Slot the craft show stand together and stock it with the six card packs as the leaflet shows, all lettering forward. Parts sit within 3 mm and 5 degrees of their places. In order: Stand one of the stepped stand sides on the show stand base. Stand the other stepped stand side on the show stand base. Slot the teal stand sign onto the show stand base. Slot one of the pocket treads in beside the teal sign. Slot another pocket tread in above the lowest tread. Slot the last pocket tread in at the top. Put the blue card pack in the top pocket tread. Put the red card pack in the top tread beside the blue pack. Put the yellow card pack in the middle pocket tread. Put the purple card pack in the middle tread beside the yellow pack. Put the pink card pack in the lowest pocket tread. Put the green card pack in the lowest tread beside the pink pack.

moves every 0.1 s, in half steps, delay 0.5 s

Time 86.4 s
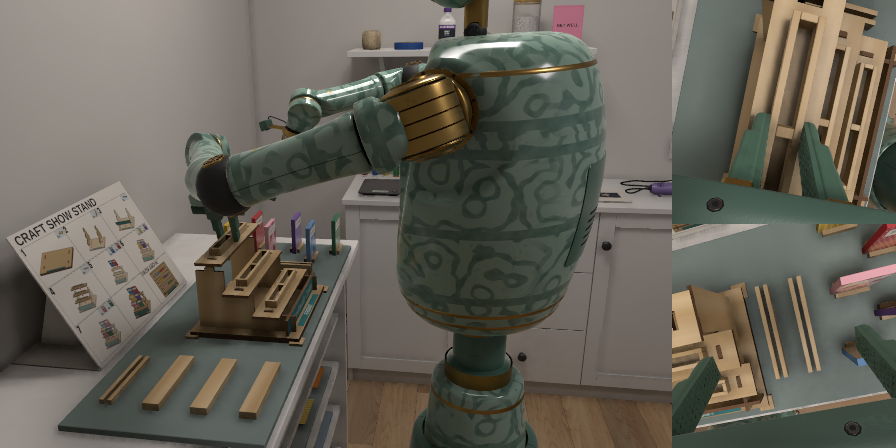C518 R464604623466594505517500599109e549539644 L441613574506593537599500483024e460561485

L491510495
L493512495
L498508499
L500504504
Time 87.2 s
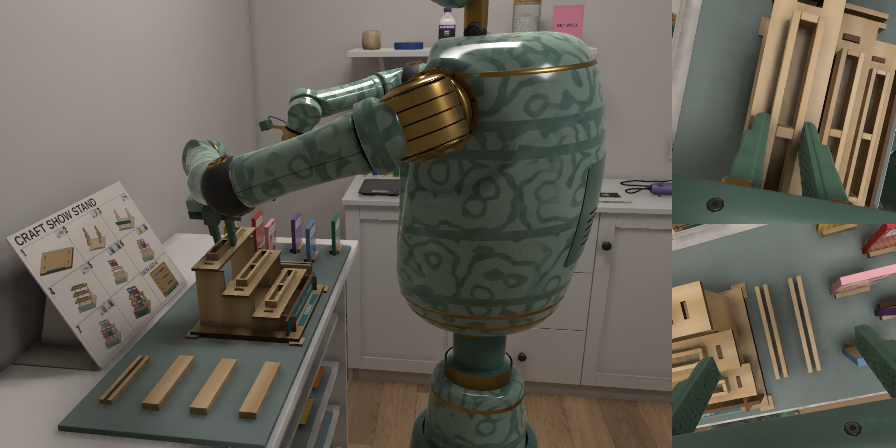C518 R464604623466594505517500599109e549539644 L439616574506592538599500483024e460562485

L503504510
L502506501
L500504489
L499504485
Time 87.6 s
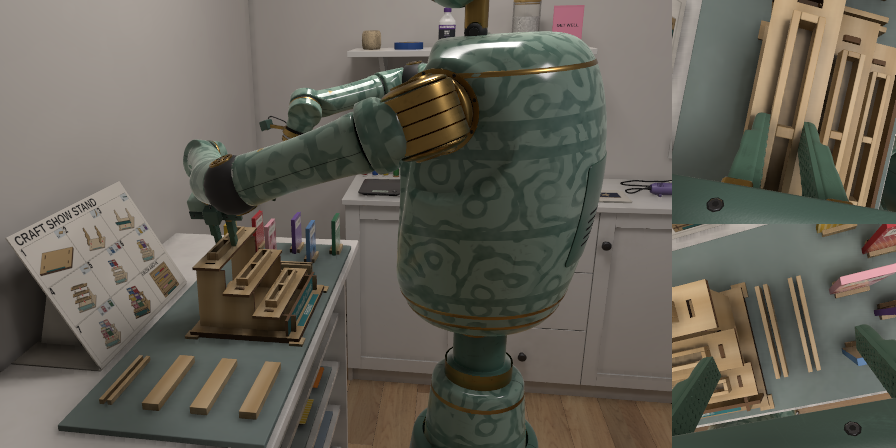C518 R464604623466594505517500599109e549539644 L439616576506592538599501483024e461562488

L499500487
hold
L501498498
hold
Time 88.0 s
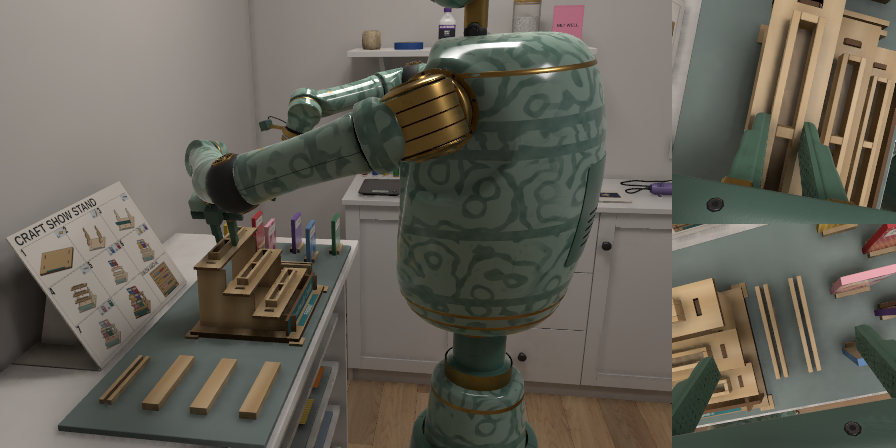C518 R464604623466594505517500599109e549539644 L439617577506593537599501483024e461562488

hold
L501502498
L501504498
L502504501
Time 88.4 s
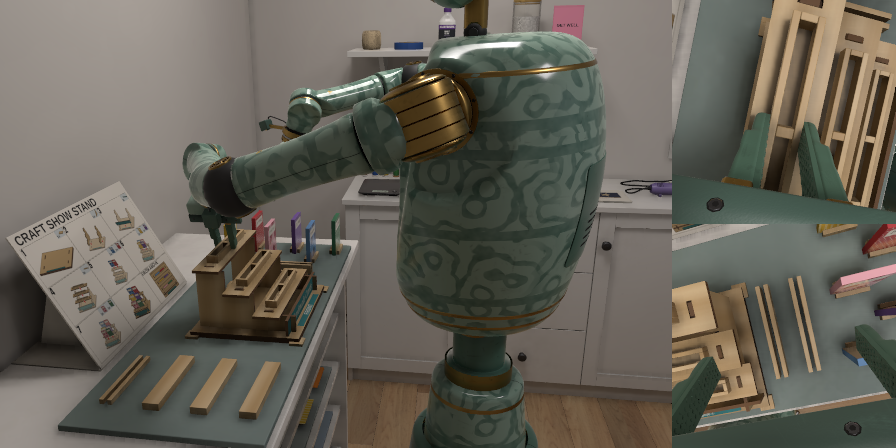C518 R464604623466594505517500599109e549539644 L439617575506592538599500483024e461563486

L502502501500500500522
hold
hold
hold
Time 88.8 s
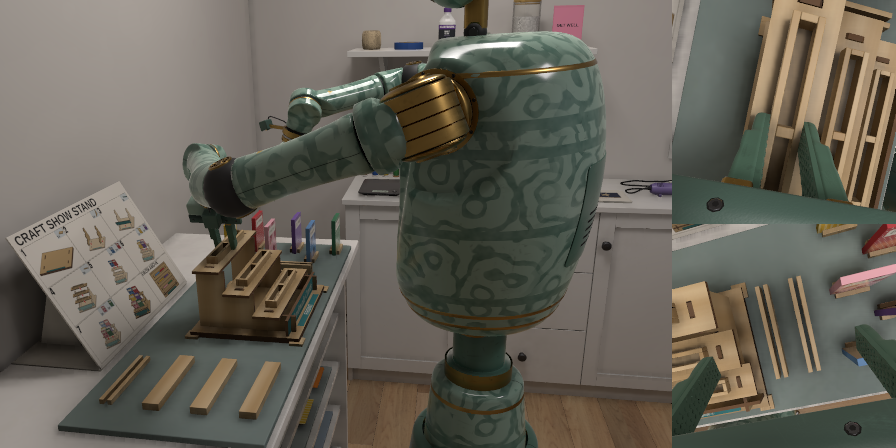C518 R464604623466594505517500599109e549539644 L439618575506592538599500483024e461563486

hold
hold
R513504499500494500496 L498478495500498500500
R529508498500486500487 L496456488500492500510
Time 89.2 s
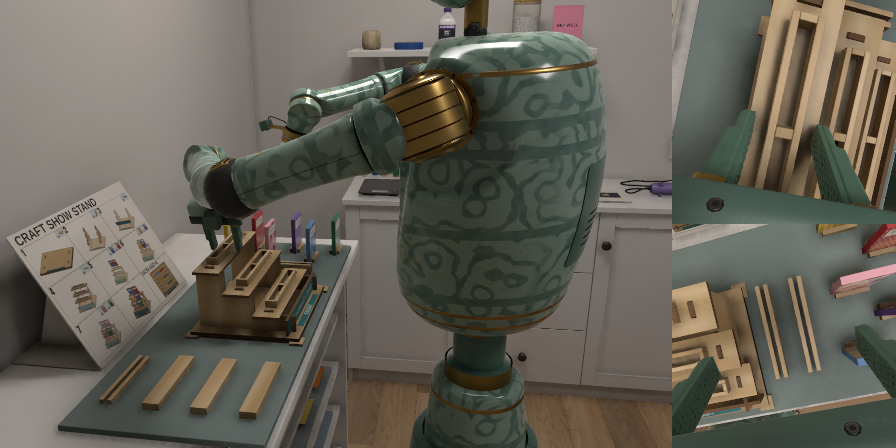C518 R464604623466594505517500599109e549539644 L439618575506592538599500483046e461563486

R548512499502476501500 L492452471498480499500
R561518497502468501489 L488460457498470499510
R569522498500464500500 L485464449498464499500
R574522498501464498490 L483466449498464499508
R574522498501464498500 L483466449498464499500
R574522498498462499489 L483466449498464499509
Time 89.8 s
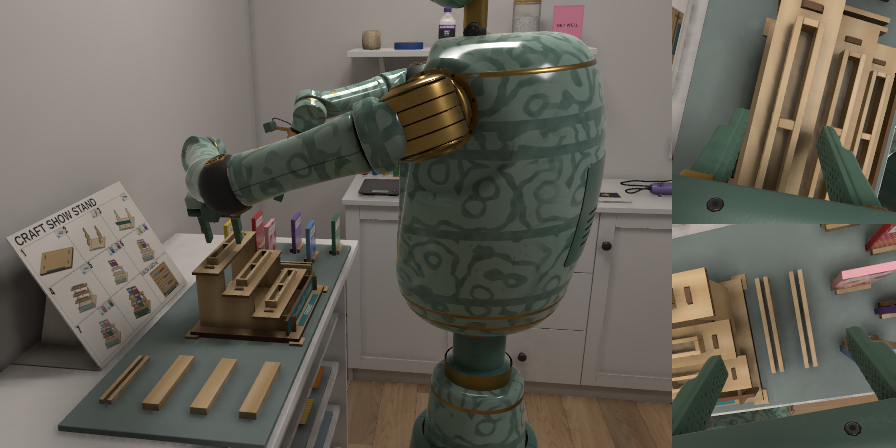C518 R470605623466594502506500600096e555540647 L437611572503593538600500491056e459560482

R575524499498462499500 L484466447498464499500e495492457
R575524499501462498490 L484466447498462499509
R574522498501462498500 L484466447498462499500
R575522499500462500490 L484466447496464499509
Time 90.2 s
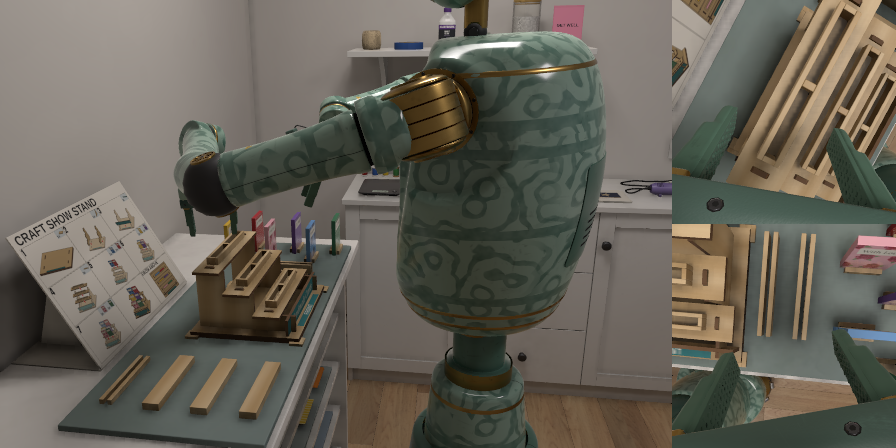C518 R485610622466594494479499598075e569541651 L434604561493593536598500518074e456557470

R575524499500464500500 L484468447497464497500
R574522498499464497493 L483468449498464499507
R563518496499468497500 L484470451498468499500
R549514500501476498500 L487474456498472499500
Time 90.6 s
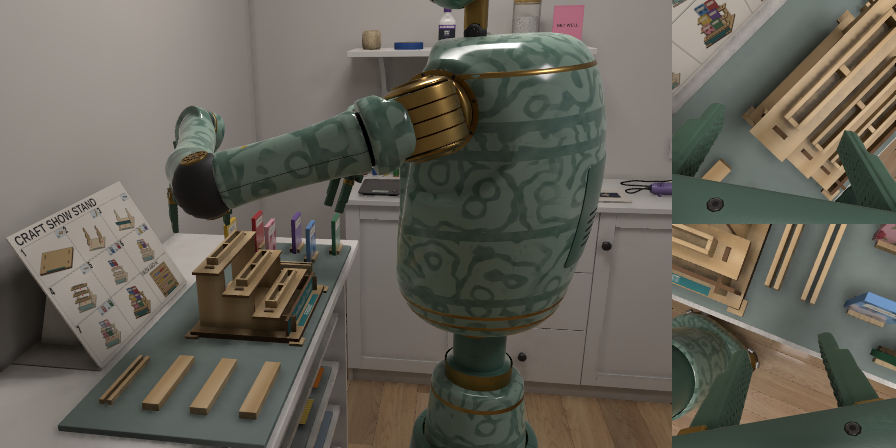C518 R501615622470594484452499587054e583541652 L430596549483593532589500546092e455555461

R532510499500484500500 L491480467498478499500
R520506499500490500500 L494486481498486499500
L497494490
R502500501
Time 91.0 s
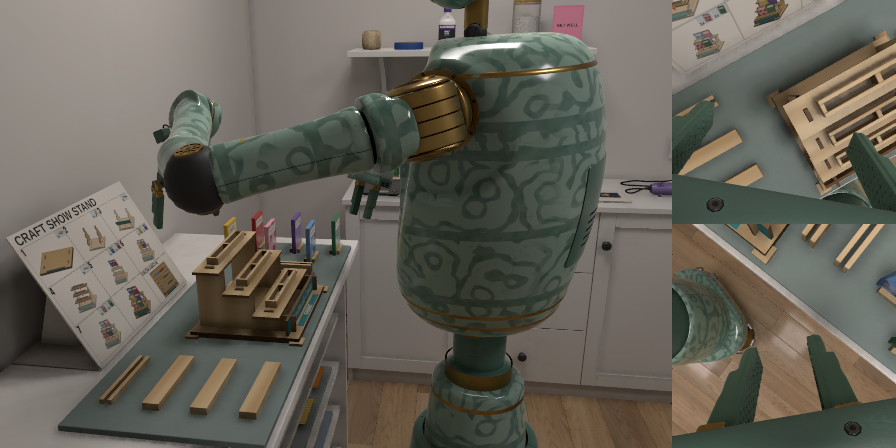C518 R517620621475594476430500572037e595541651 L427589538477594526574500568108e455551453

hold
L502500501
hold
hold
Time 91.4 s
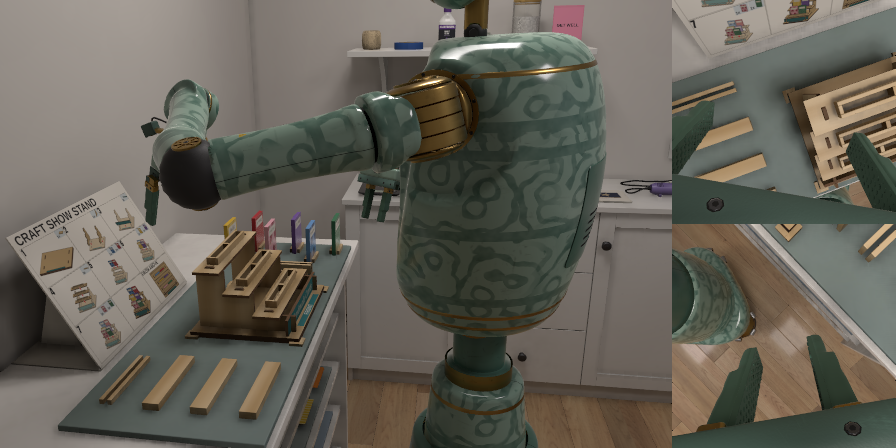C518 R522621621477594475424499565037e599541651 L425586533474594523565500576108e455549451

R502498501
hold
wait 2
B500498503
B501491511
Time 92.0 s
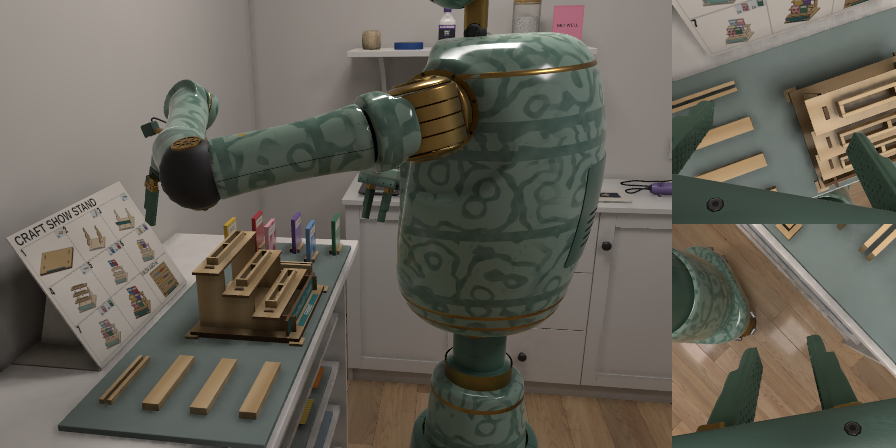C518 R522621621477594475425500566037e599541650 L425586533474594522566500575108e455549451

B502482522
B503474534
B504466544
B504459553
B505453560
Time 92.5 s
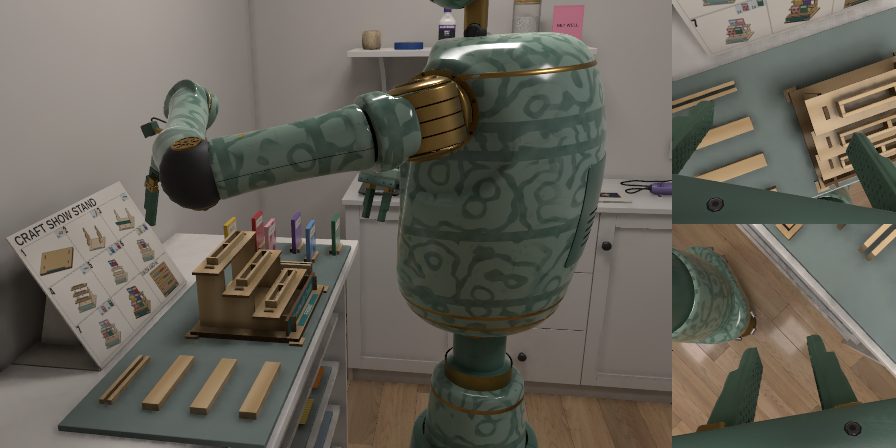C518 R521621622478594475424499565037e598541653 L425586532474594522565500576108e456549451

R502500501 B507450565
B507448567
B507448567
B507450565
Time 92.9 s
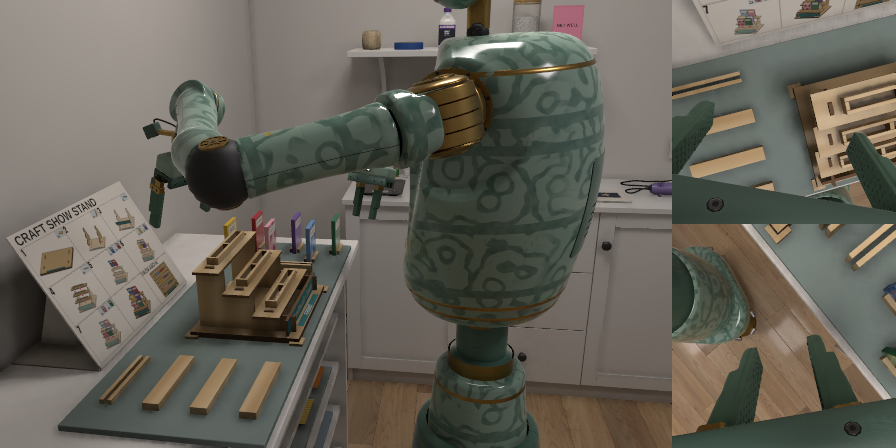C518 R514621628481594472417499556037e584541669 L428586528472594519556500583108e470549451

B506453560
B505457554
B504464546
B503472536
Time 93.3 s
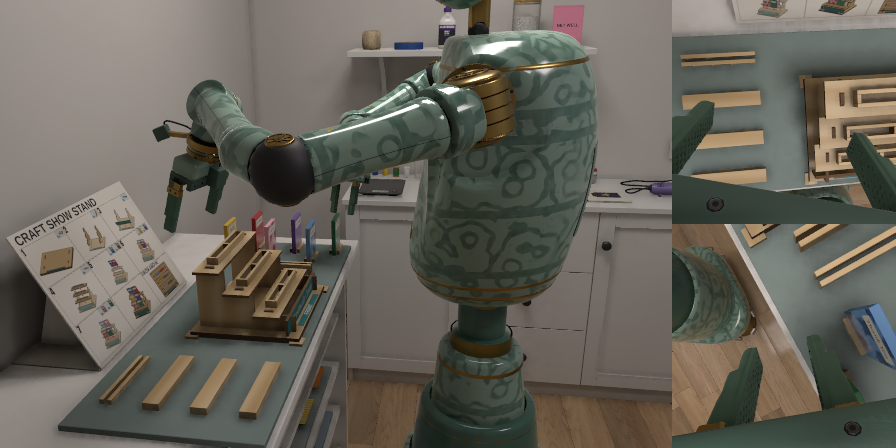C518 R499621637487594469408500538037e559541692 L435586522469594513538500592108e491549455

B502481525
B501490513
hold
hold
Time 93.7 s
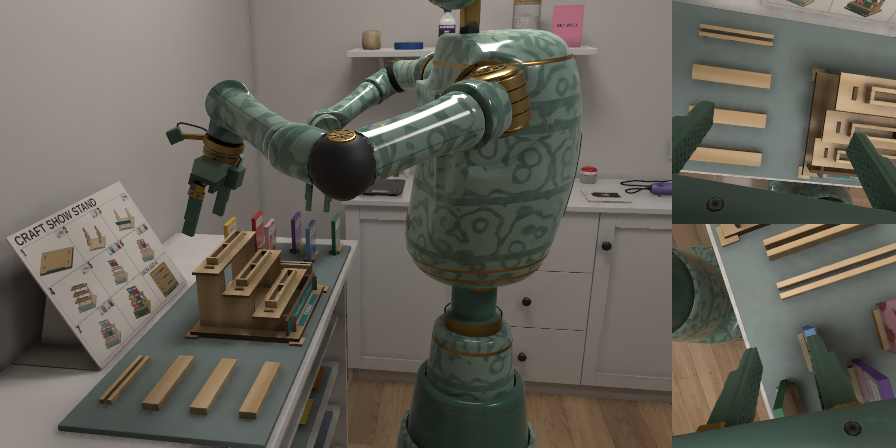C518 R484621643492594467402500522037e535541706 L441586519467594507522500598108e508549461

hold
hold
R502502501
R508520501
